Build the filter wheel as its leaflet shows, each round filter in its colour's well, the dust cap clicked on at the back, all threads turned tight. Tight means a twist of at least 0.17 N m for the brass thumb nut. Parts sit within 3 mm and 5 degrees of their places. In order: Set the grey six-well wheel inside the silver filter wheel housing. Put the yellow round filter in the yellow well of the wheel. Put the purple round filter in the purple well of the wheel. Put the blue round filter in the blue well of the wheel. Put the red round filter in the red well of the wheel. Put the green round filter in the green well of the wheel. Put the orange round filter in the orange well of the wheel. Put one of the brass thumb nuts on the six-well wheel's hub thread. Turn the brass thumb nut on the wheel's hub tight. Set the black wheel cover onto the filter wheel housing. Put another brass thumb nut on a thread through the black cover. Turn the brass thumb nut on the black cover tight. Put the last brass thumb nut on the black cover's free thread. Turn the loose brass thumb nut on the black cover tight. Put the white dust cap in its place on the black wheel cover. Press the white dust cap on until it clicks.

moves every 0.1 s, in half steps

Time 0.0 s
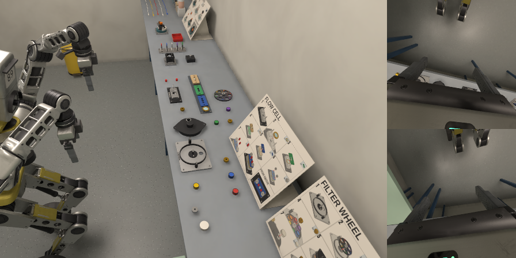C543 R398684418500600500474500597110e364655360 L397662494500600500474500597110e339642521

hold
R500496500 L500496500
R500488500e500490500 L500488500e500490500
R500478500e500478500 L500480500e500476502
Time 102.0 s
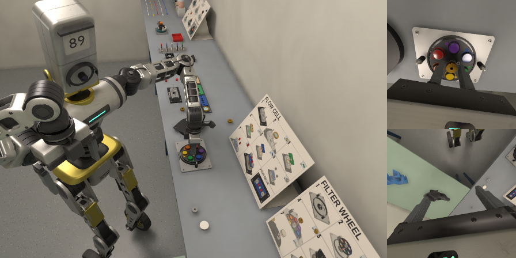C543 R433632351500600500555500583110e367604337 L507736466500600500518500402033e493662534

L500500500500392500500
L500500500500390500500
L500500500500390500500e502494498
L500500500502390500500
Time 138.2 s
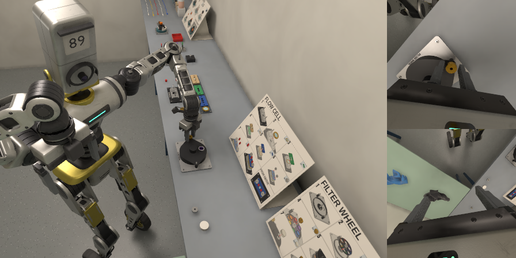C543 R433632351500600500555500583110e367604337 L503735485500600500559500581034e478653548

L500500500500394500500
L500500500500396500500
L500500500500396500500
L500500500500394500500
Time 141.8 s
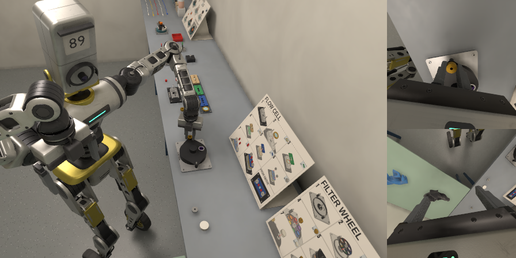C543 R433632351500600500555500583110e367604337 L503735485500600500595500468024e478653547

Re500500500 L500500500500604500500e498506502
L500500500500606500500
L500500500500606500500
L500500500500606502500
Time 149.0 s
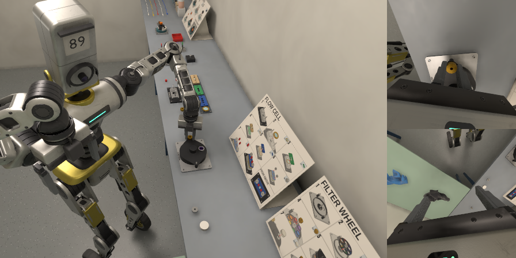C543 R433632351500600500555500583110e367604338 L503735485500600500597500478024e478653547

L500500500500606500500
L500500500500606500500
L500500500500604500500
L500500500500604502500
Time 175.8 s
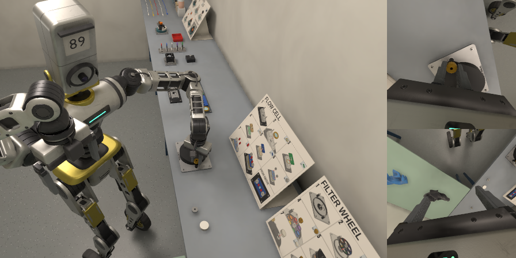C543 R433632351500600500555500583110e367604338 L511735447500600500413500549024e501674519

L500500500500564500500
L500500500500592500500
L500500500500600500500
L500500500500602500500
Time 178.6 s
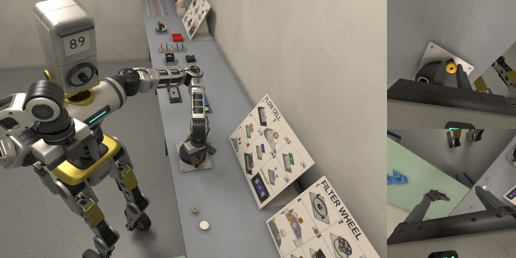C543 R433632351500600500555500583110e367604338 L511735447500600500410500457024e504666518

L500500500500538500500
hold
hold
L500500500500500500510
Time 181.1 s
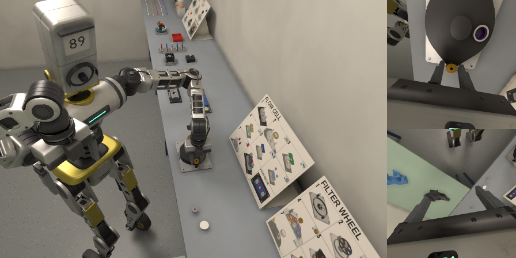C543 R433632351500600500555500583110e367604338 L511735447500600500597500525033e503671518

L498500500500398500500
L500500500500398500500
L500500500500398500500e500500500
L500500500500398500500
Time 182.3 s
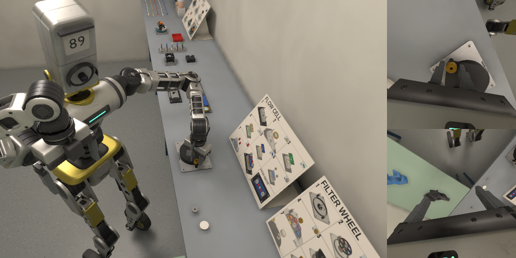C543 R433632351500600500555500583110e367604338 L511735447500600500416500554033e501675519

L500500500500480498500
hold
L500500500500500500467
hold
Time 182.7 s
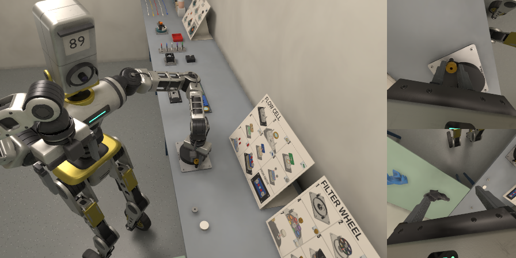C543 R433632351500600500555500583110e367604338 L511735447500600500411500546024e501675519

hold
hold
L500500500500508500500
L500500500500544500500
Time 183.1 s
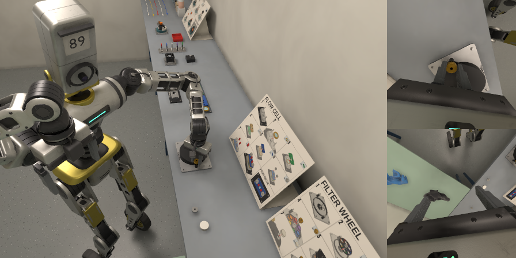C543 R433632351500600500555500583110e367604338 L511735447500600500415500552024e501675519

L500500500500582500500e504488501
L500500500500598502500
L500500500500600502500
L500500500500602500500
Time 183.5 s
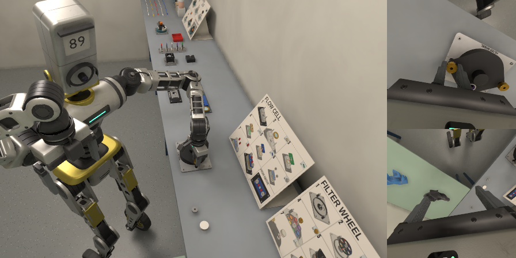C543 R433632351500600500555500583110e367604338 L511735447500600500472500596024e502673519

L500500500500602500500
L500500500500602500500
L500500500500602500500
L500500500500602500500e504488501
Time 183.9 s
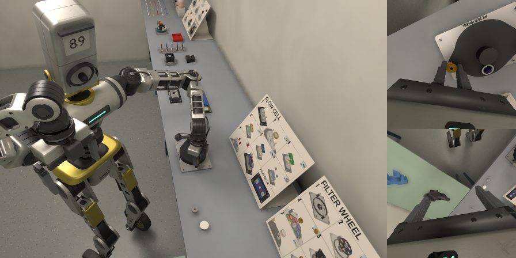C543 R433632351500600500555500583110e367604338 L511735447500600500547500588024e502673519

L500500500500602500500
L500500500500602500500
L500500500500602500500
L500500500500602500500
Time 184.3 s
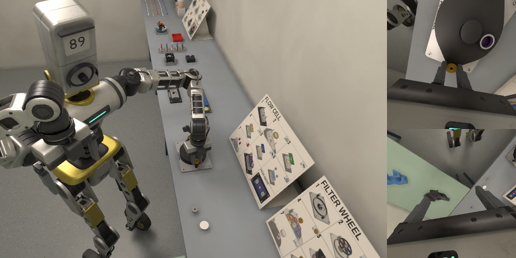C543 R433632351500600500555500583110e367604338 L511735447500600500596500530024e503671518

L500500500500602500500
L500500500500602500500
L500500500500602500500e502490498
L500500500500602500500
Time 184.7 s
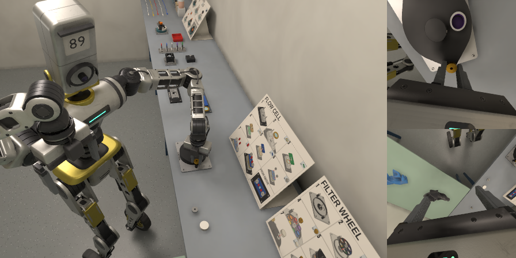C543 R433632351500600500555500583110e367604338 L511735447500600500589500454024e503670518

L500500500500602500500
L500500500500602500500
L500500500500602500500
L500500500500602500500
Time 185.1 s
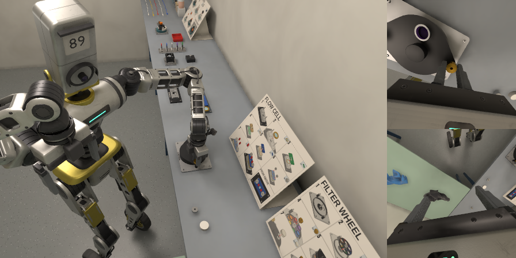C543 R433632351500600500555500583110e367604337 L511735447500600500531500405024e503669518

L500500500500604500500
L500500500500604500500e505488497
L500500500500602500500
L500500500500602500500
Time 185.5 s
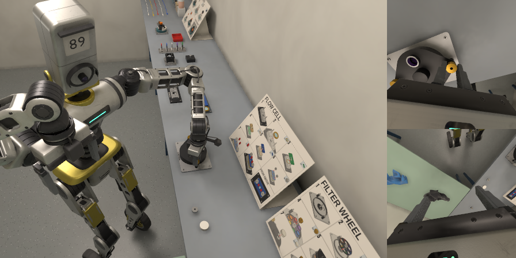C543 R433632351500600500555500583110e367604338 L511735447500600500455500411024e504667518

L500500502500602500500
L500500500500602500500
L500500500500594500500
L500500500500558500500
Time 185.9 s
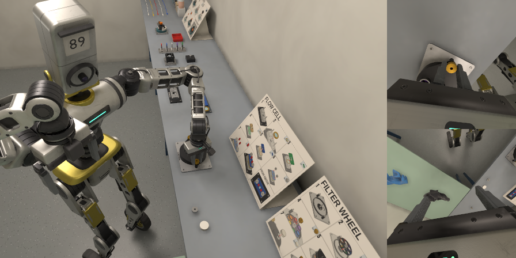C543 R433632351500600500555500583110e367604338 L511735447500600500408500461024e504666518

L500500500500520500500
L500500502500504500500
hold
hold
L500500500500500500510
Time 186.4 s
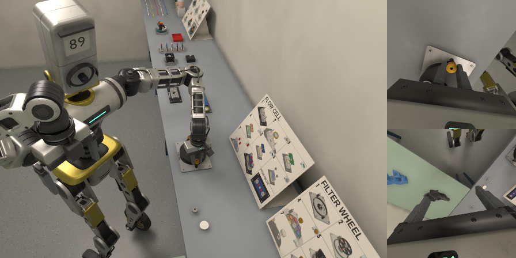C543 R433632350500600500555500583110e367604338 L511735447500600500406500465024e504666518

L500500500500500500509
hold
hold
L500500500500492500500
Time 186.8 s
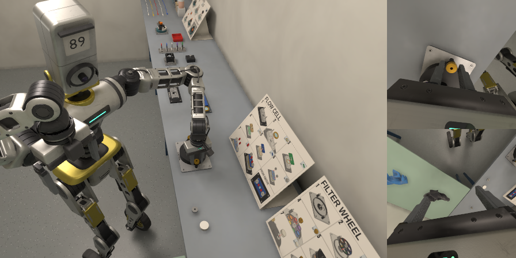C543 R433632351500600500555500583110e367604338 L511735447500600500406500465033e504666518

L500500500500456500500
L500500500500418500500
L500500500500402500500e500500498
L500500500500398500500
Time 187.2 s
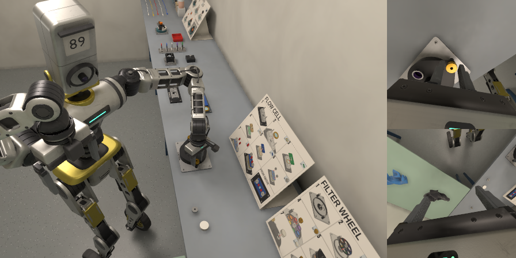C543 R433632351500600500555500583110e367604338 L511735447500600500435500424033e504667518

L500500500500398500500
L500500500502398500500
L500500500502398500500
L500500500500398500500
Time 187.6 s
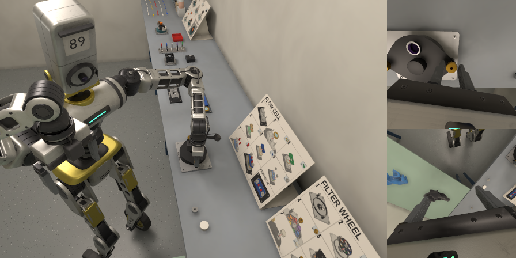C543 R433632351500600500555500583110e367604338 L511735447500600500508500400033e504668518

L500500500500398500500e500498500
L500500500500398500500
L500500500500398500500
L500502500500398500500
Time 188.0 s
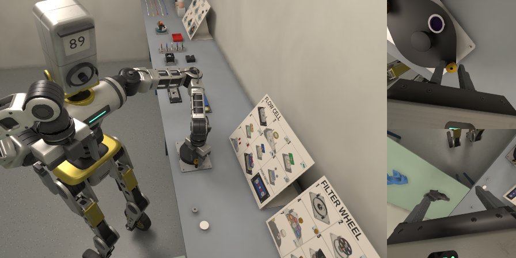C543 R433632351500600500555500583110e367604338 L511735447500600500576500435033e503669518

L500500500500398500500
L500500500502398500500
L500500500502398500500
L500500500500398500500
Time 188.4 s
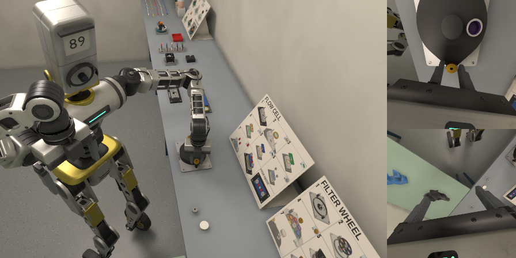C543 R433632351500600500555500583110e367604338 L511735447500600500600500506033e503671518

L500500500500398500500e500498502
L500500500500398500500
L500500500500398500500
L500500502500398500500
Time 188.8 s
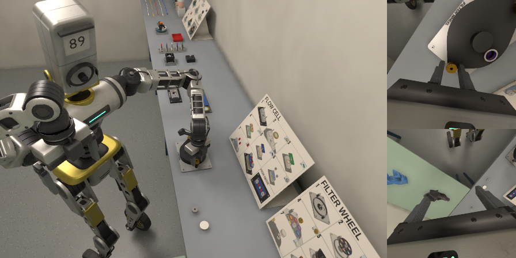C543 R433632351500600500555500583110e367604338 L511735447500600500567500575033e502671519

L500500500500398500500
L500500500502398500500
L500500498502398500500
L500500500500398500500
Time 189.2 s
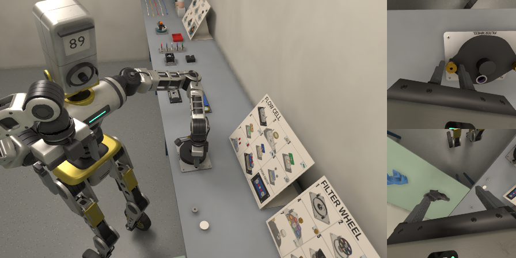C543 R433632351500600500555500583110e367604338 L511735447500600500495500600033e502673518

L500500500500398498500e500500502
L500500500500398498500
L500500500500398500500
L500500500500404500500
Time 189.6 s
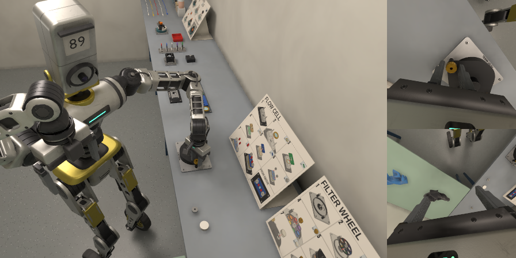C543 R433632351500600500555500583110e367604338 L511735447500600500426500568033e502674519

L500500500500440500500
hold
hold
L500500500500500500467
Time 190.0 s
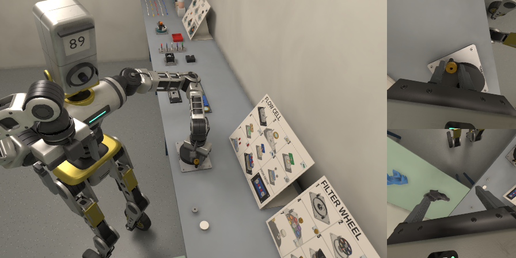C543 R433632351500600500555500583110e367604338 L511735447500600500411500546033e501675519

hold
hold
hold
L500500500500508500500
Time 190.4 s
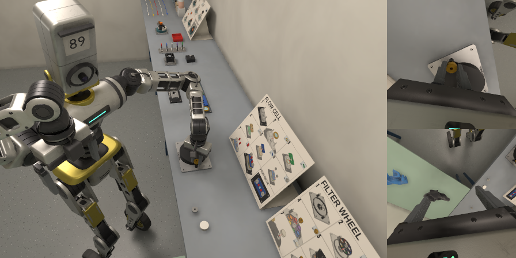C543 R433632351500600500555500583110e367604338 L511735447500600500411500546024e501675519

L500500500500544500500
L500500500500582500500
L500500500500598500500
L500500500500602500500e504488501
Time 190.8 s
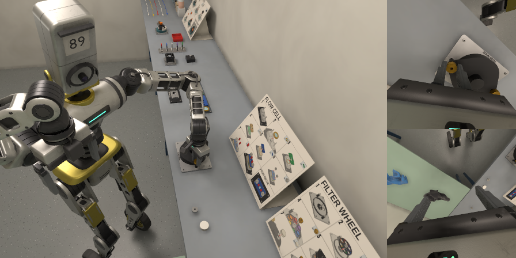C543 R433632351500600500555500583110e367604338 L511735447500600500454500589024e502674519

L500500500500602500500
L500500500500602500500
L500500500500602500500
L500500500500602500500
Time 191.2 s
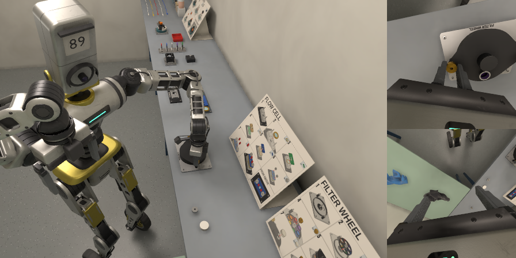C543 R433632351500600500555500583110e367604338 L511735447500600500529500596024e502673518

L500500500500602502500
L500500502500602502500
L500500502500602500500e502490502
L500500500500602500500
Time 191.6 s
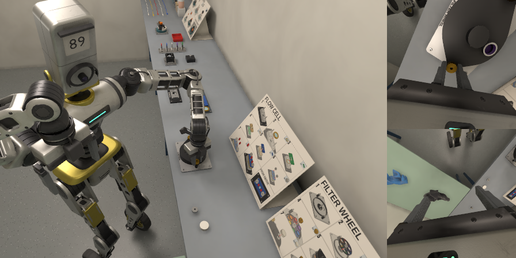C543 R433632350500600500555500583110e367604338 L511735447500600500588500548024e503671518

L500500500500602500500
L500500500500602500500
L500500502500602500500
L500500502500602502500e502490502
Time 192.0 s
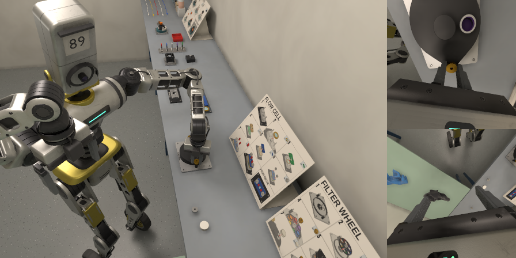C543 R433632350500600500555500583110e367604338 L511735447500600500596500472024e503670518

L500500502500602502500
L500500502500602500500
L500500500500602500500
L500500500500602500500
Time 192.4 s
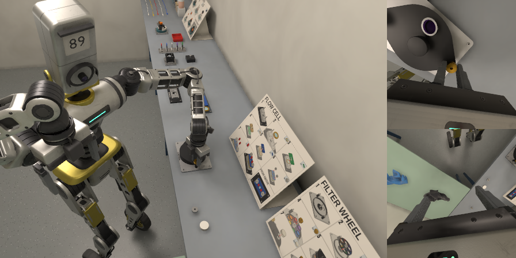C543 R433632351500600500555500583110e367604338 L511735447500600500549500413024e503669518

L500500500500602500500e502492500
L500500502500602500500
L500500502500602500500
L500500500500602500500
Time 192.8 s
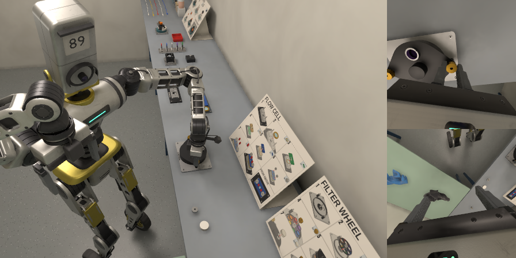C543 R433632350500600500555500583110e367604337 L511735447500600500474500403024e504668518

L500500500500602500500
L500500500500602500500e505488497
L500500500500602500500
L500500500500596500500
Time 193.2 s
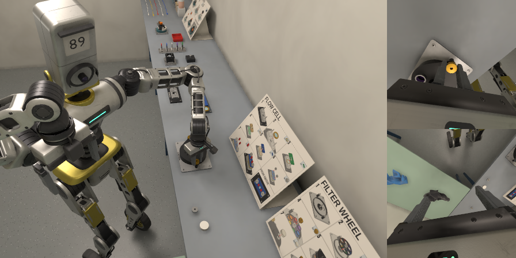C543 R433632351500600500555500583110e367604338 L511735447500600500414500449024e504666518

L500500500500560500500
hold
hold
L500500500500500500500
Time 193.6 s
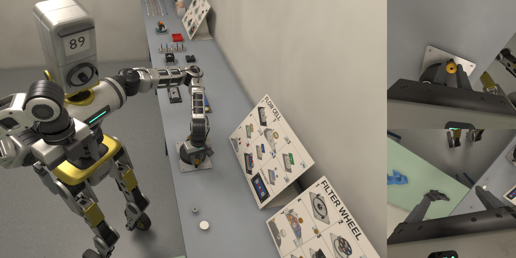C543 R433632351500600500555500583110e367604338 L511735447500600500406500465024e504666518

L500500500500500500510
L500500500500500500509
hold
hold
L500500500500492500500
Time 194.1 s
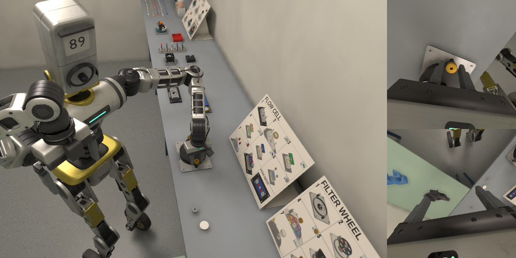C543 R433632351500600500555500583110e367604338 L511735447500600500406500465034e504666518

L500500500500458500500
L500500500500420500500
L500500500500402500500
L500500500500398500500
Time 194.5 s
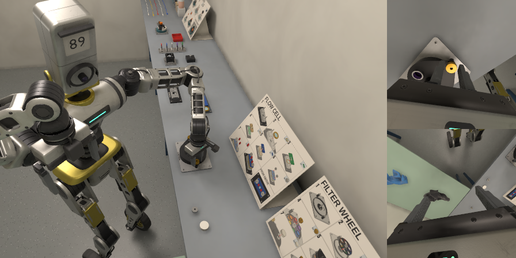C543 R433632351500600500555500583110e367604338 L511735447500600500436500424033e504667518

L500500500500398500500
L500500500500398500500e500498500
L500500500500398500500
L500500500500398500500
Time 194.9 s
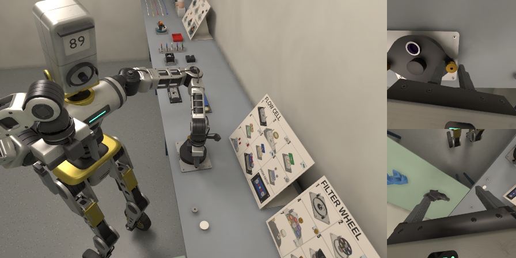C543 R433632351500600500555500583110e367604338 L511735447500600500508500400033e504667518

L500500500502398500500
L500500500500398500500
L500500500500398500500
L500500500500398500500
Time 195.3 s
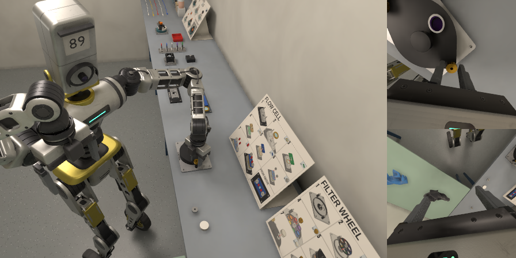C543 R433632351500600500555500583110e367604337 L511735447500600500576500435033e503669518

L500500500500398500500
L500500500500398500500e500500500
L500500500500398500500
L500500500500398500500
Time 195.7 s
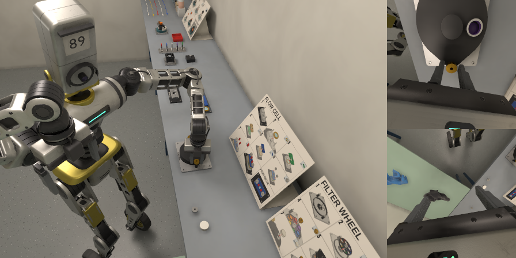C543 R433632351500600500555500583110e367604338 L511735447500600500600500507033e503670518

L500500500500398500500
L500500500500400500500
L500500500500400500500
L500500500500398500500e500502498
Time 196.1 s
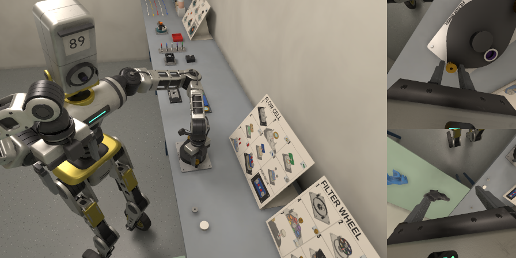C543 R433632351500600500555500583110e367604338 L511735447500600500567500574033e502672519

L500500500500398500500
L500500500500398500500
L500500500500398500500
L500500500500398500500
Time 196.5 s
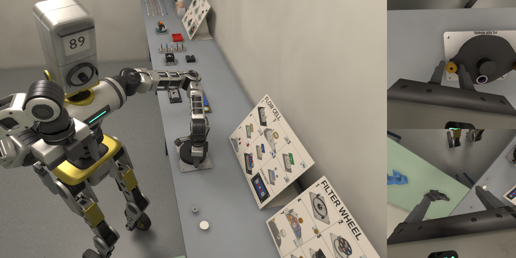C543 R433632351500600500555500583110e367604338 L511735447500600500496500600033e502673519

L500500500500398500500
L500500500500398500500e500500500
L500500500500398500500
L500500500500406500500
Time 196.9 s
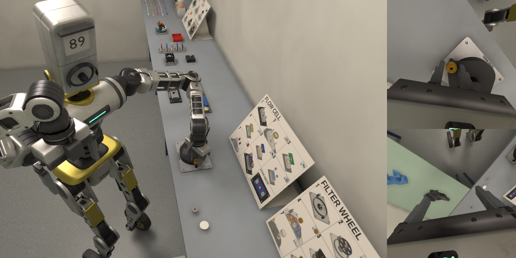C543 R433632351500600500555500583110e367604338 L511735447500600500427500568033e502674519

L500500500500442500500
L500500500500480500500
hold
L500500500500500500467
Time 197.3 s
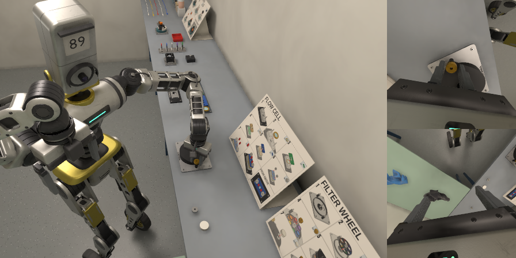C543 R433632351500600500555500583110e367604338 L511735447500600500412500547033e501675519

hold
hold
hold
L500500500500508500500
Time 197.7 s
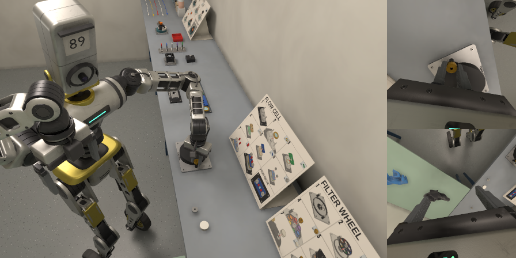C543 R433632351500600500555500583110e367604338 L511735447500600500412500547024e501675519

L500500500500544500500
L500500500500582500500
L500500500500598500500
L500500500500600500500
